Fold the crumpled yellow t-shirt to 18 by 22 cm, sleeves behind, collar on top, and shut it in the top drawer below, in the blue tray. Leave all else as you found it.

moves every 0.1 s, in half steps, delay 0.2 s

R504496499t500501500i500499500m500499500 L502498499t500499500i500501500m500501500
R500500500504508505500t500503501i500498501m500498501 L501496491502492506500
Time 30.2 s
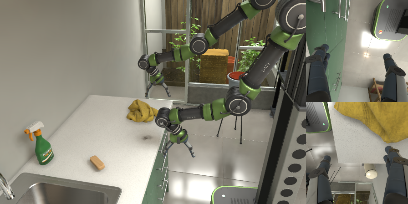C530 R500689607500600500401500513126t500425646i512574647m488574647e562603590 L523717495500600500599500488126t500575645i512426647m488426647e583629474

R494506500509520510500t500507503i500494502m500494502 L499494479506480511500
R492510501513530515500t500503501i500498501m500498501 L500490468509470516500t500497501i500502501m500502501
R492508501516536518500t500510503i500492502m500492502 L500484466511466520500t500499500i500501500m500501500
R494506500514538518500t500500498i500499499m500499499 L501480466511466520500t500498501i500502501m500502501
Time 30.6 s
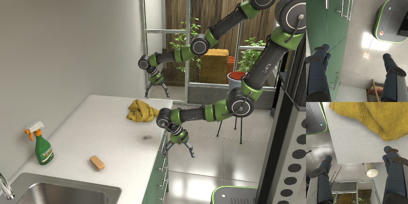C530 R498690607497600503402497519124t500429647i512570648m488570648e563604590 L523717493496600502600504494126t500574646i512427647m488427647e586630473

R496504499514538518500t500502500i500498500m500498500 L503476465510466518500t500494502i500505501m500505501
R497502499512538517500t500511502i500492502m500492502 L504472467510466518500t500498500i500501500m500501500
R499502498511540515500t500500499i500502499m500502499 L503468470509466516500t500492502i500506502m500506502
R501500497509540516500t500506501i500496501m500496501 L503464470509466516500t500500499i500500499m500500499
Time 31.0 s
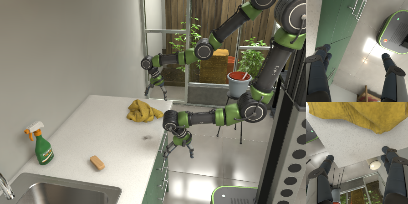C530 R497691608489598514410484540117t500433647i512567648m488567648e568610588 L522713487484599506598514516122t500570647i512430648m488430648e596634468

R507498496507540515500t500494496i500503497m500503497 L505462469509466516500t500492502i500507502m500507502
R511494494507540515500t500498498i500500498m500500498 L507460470509466514500t500503499i500497499m500497499
R512492492506540513500t500498498 L508456472509468514500t500495501i500503501m500503501
R516492491504542513500t500503499i500497499m500497499 L508452474511468513500t500504498i500498498m500498498
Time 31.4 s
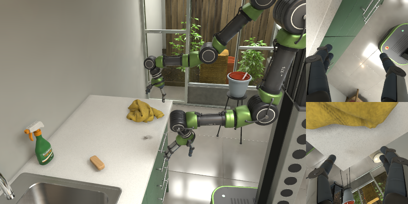C530 R497691608485596523424474559111t500436647i512564648m488564648e574616587 L522707482474596507590522537114t500565648i512434648m488434648e605635465

R520492489502544512500t500502500i500498500m500498500 L508450474510468511500t500496500i500503500m500503500
R523490488500544513500t500510502i500492502m500492502 L510448473510468511500t500503498i500499498m500499498
R525486486499542511500t500503500i500497500m500497500 L509448476509468510500t500496501i500503501m500503501
R528486482497542511500t500503499i500497499m500497499 L510446478511470509500t500490501i500508501m500508501
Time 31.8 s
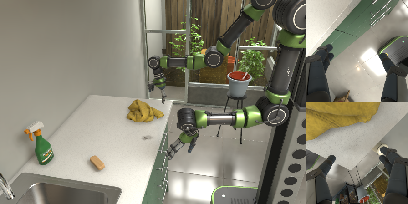C530 R499690606484594530444467576108t500438646i512563647m488563647e581621585 L523699477465594507580525555113t500565647i512435648m488435648e614636464

R531484479497542509500t500501499i500498499m500498499 L510446478511470509500t500499500i500501500m500501500
R534484476494542508500t500502499i500497499m500497499 L511446477511470509500t500495500i500504500m500504500
R534482476492542509500t500506501i500495501m500495501 L510446480511472509500t500503499i500497499m500497499
R537480473492542507500t500516500i500488501m500488501 L511444484511472507500t500497500i500502500m500502500
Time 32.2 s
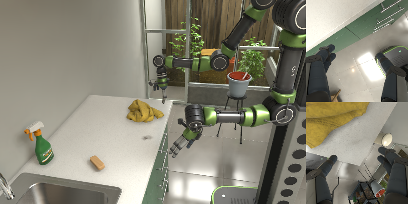C530 R504688603486594532467465588098t500442646i512558647m488558647e589626583 L525690473459591506566525570104t500560647i512439648m488439648e621636465

R539478472490542508500t500504500i500497500m500497500 L511444484511474507500t500503499i500499499m500499499
R543476469487542506500t500510500i500491500m500491500 L511444484512474504500t500498500i500503500m500503500
R546476466487542504500t500497499i500499499m500499499 L510444484512474504500t500501499i500499499m500499499
R546472462484542503500 L510444486512476504500t500495500i500503500m500503500
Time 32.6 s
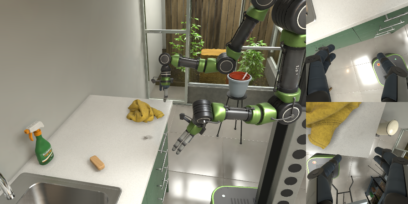C530 R510684598490595530493469595081t500452646i512550647m488550647e598630581 L526680470454589505553522582104t500560647i512439648m488439648e627636466

R548470459484540503500t500498500i500499500m500499500 L511446488512476504500t500501500i500500499m500500499
R549468457482540502500i500499500m500499500 L511446490514478504500t500496500i500504500m500504500
R551468456480540502500t500501500i500499500m500499500 L511448490513478502500t500503499i500499500m500499500
R552464453479538501500t500502500i500498500m500498500 L511450490513480500500t500500499i500501500m500501500
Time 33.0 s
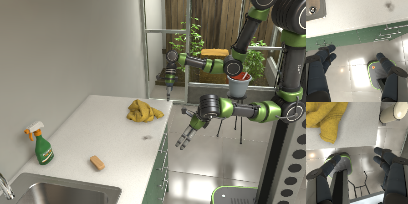C530 R518680591495597523518478596079t500451646i512548647m488548647e607633579 L527670468451587505539517590100t500558647i512441647m488441647e630635467

R554462453477538499500t500509500i500493500m500493500 L510450491513480500500t500502499i500499500m500499500
R555458448477536499500t500502500i500498500m500498500 L508452493513480500500t500499500i500501500m500501500
R555456448474536498500t500511499i500491500m500491500 L508454493513482500500t500494500i500504500m500504500
R545464458479526499500t500499500i500499500m500499500 L507464496510486499500t500501500i500500499m500500499
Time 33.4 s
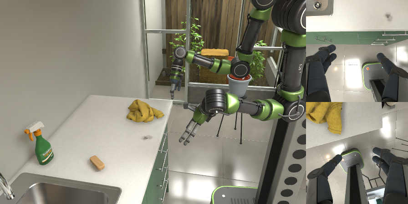C530 R527674583498599511540490591071t500456646i512544647m488544647e616635577 L529661466450587505527510596100t500559646i512442647m488442647e632635468

R528478476487516498500
Ri500503500m500503500 Li500498500m500498500
Ri500502500m500502500
R500500500
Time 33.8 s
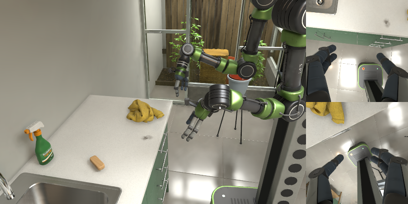C530 R534668576500600500553500585067t500457646i512541647m488541647e624636575 L530656465451587506520504598099t500559646i512442646m488442646e632635469

L502498499
hold
hold
R504498501
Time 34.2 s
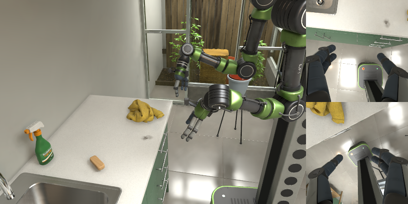C530 R533668576500600500553500585069t500456646i512543647m488543647e624636575 L529656465451587506520504598101t500559646i512442647m488442647e631635469

R504498501
hold
hold
B501500500
B507500498
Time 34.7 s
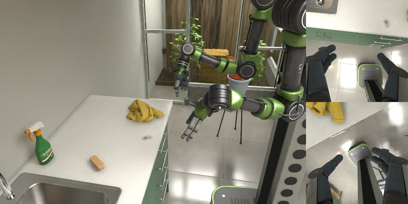C530 R534668576500600500553500585069t500456646i512543647m488543647e625636575 L530656465451587506520504598101t500559646i512442647m488442647e631635469

B517499495
B528498491
B538497489
B546497487
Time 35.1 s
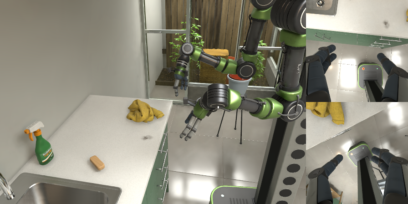C530 R532667577500600500554500584069t500456646i512543647m488543647e622636576 L527655466450586507521504598101t500559646i512442647m488442647e628635469

B551497485
B553496484
B552496484
B550496485
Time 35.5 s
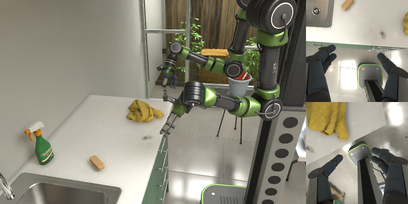C530 R514668585500600500557500582069t500456646i512543647m488543647e605636581 L505656475451587509525504597101t500559646i512442647m488442647e607635474

B545497486
B538497489
B528498492
B518499495
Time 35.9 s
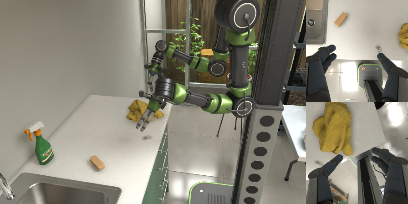C530 R496668596500600500561500579069t500456646i512543647m488543647e587636587 L481656486452587511529504596101t500559646i512442647m488442647e584635480

hold
hold
hold
R504498498
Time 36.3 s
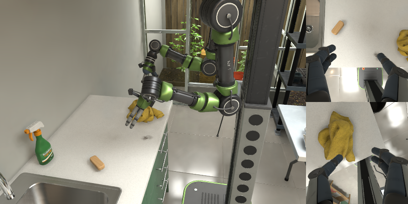C530 R488668601501600500562500578069t500456646i512543647m488543647e580636590 L472656491452587512531504595101t500559646i512442647m488442647e575635483

hold
hold
hold
hold
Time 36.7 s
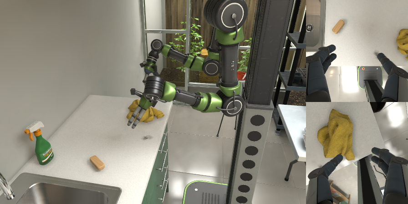C530 R490668600500600500562500578069t500456646i512543647m488543647e580636589 L474656490451587512531504595101t500559646i512442647m488442647e575635483

hold
hold
hold
hold
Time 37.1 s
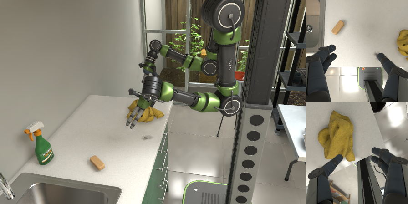C530 R489668600500600500562500578069t500456646i512543647m488543647e580636590 L473656491452587512531504595101t500559646i512442647m488442647e575635483

hold
R511530482500498500500t500502500i500498500m500498500
R523558463t500508499i500493500m500493500
R534582449500496500500t500502500i500498500m500498500
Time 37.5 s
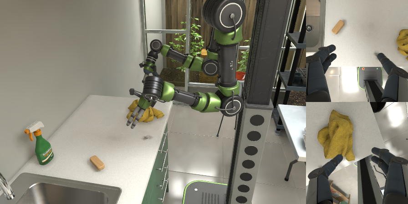C530 R489668600500600500562500578069t500456646i512543647m488543647e579636590 L473656491452587512531504595101t500559646i512442647m488442647e575635483

R535584447t500512498i500490499m500490499
R533586452501496502500t500503500i500497500m500497500
R527582457501496502500t500508499i500494499m500494499
R521578469t500498501i500500501m500500501
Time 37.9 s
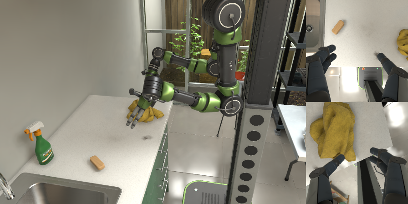C530 R493680593501600500561500579059t500462645i512538647m488538647e587636587 L473656491452587512531504595101t500559646i512442647m488442647e575635483

R514572478
R508566490i500501500m500501500
R505556496
R504546498
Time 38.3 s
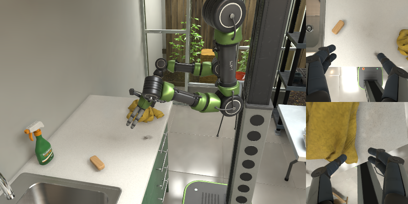C530 R497694586500600501559499580052t500465645i512535647m488535647e593636586 L473656491452587512531504595101t500559646i512442647m488442647e575635483

R502536499
R502530499
R503522501
R503514501
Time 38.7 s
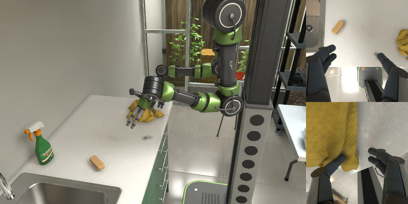C530 R497703586500600500559500580053t500464646i512535646m488535646e592636587 L473656491452587512531504595101t500559646i512442647m488442647e575635483

hold
hold
hold
R502502499t500504500i500496500m500496500
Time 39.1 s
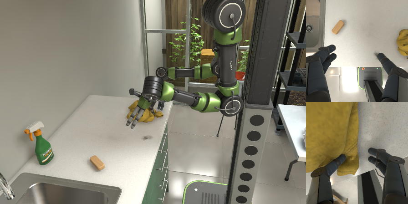C530 R497706586500600500559500580053t500464646i512535646m488535646e592636587 L473656491452587512531504595101t500559646i512442647m488442647e575635483

R502504499t500507499i500495500m500495500
Rt500503500i500497500m500497500
Rt500502500
Rt500512497i500491498m500491498
Rt500503500i500497500m500497500
Rt500507499i500494499m500494499
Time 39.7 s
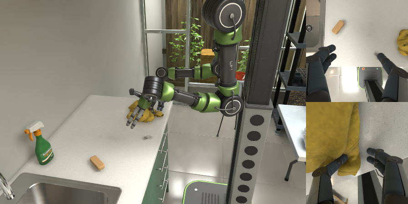C530 R497707586500600500559500580046t500468645i512531646m488531646e592636587 L473656491452587512531504595101t500559646i512442647m488442647e575635483

Rt500496502i500502501m500502501
Rt500499501i500500501m500500501
Rt500504500i500496500m500496500
Rt500500501i500500501m500500501
Rt500509497i500493498m500493498
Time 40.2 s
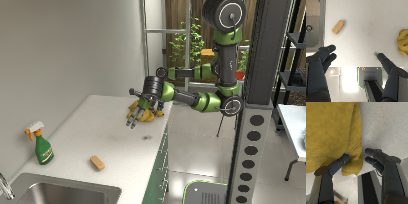C530 R497707586500600500559500580037t500473645i512527646m488527646e592636587 L473656491452587512531504595101t500559646i512442647m488442647e575635483

Rt500500501i500498500m500498500
Rt500504499i500496499m500496499
Rt500512496i500490497m500490497
Rt500523490i500482494m500482494
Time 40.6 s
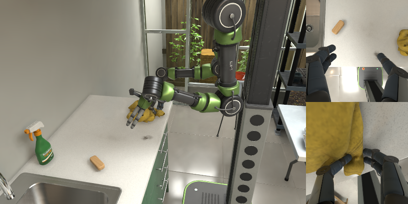C530 R497707586500600500559500580027t500478644i512522646m488522646e592636587 L473656491452587512531504595101t500559646i512442647m488442647e575635483

Rt500526487i500479492m500479492
Rt500518492i500484495m500484495
Rt500509497i500491498m500491498
Rt500504501i500495500m500495500
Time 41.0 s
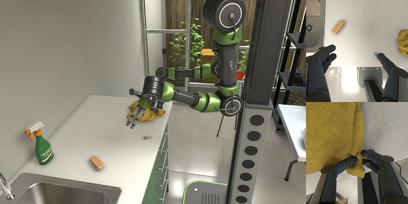C530 R497707586500600500559500580000t500495638i512510642m488509642e592636587 L473656491452587512531504595101t500559646i512442647m488442647e575635483

Rt500501501i500498500m500498500
Rt500499502i500499501m500499501
Rt500497503i500500501m500500501
Rt500496503i500501501m500501501
Rt500499501i500498500m500499500
Rt500510496i500490497m500491497
Rt500520488i500482492m500483492
Rt500524485i500480490m500480490
Ri500480490
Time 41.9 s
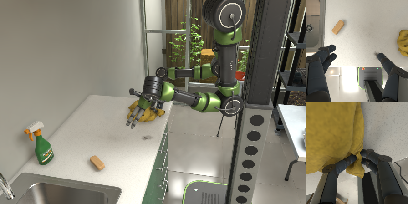C530 R497707586500600500559500580000t500492643i512509645m488509645e592636587 L473656491452587512531504595101t500559646i512442647m488442647e575635483

Ri500481490
Rt500522487
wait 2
R503498501
R500484500498500501500
R498470501496498502500
R496458500495498504500
R496454500
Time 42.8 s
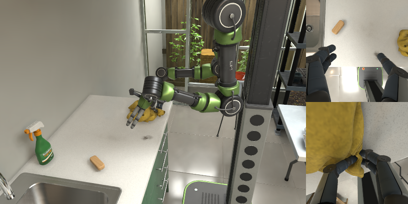C530 R497706586500600500559500580000t500494641i512508644m488508644e592636587 L473656491452587512531504595101t500559646i512442647m488442647e575635483

R496452500497498503500
R496450500497498503500
R494448501495498504500
R489446500495498504500
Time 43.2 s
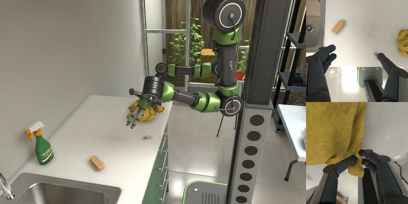C530 R496699586498600498558503581000t500494641i512508644m488508644e592636586 L473656491452587512531504595101t500559646i512442647m488442647e575635483

R486440502494498507500
R483434501493496510500
R481430502492494512500
R477426502493492514500
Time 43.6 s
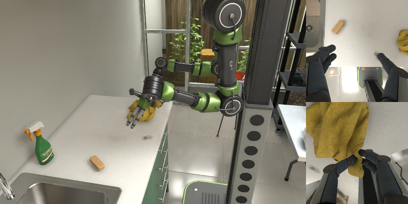C530 R494689586495600495557507582000t500494641i512508644m488508644e592636586 L473656491452587512531504595101t500559646i512442647m488442647e575635483

R474424501491492515500
R472422502491494513500
R473422503491494513500
R472422502492494512500
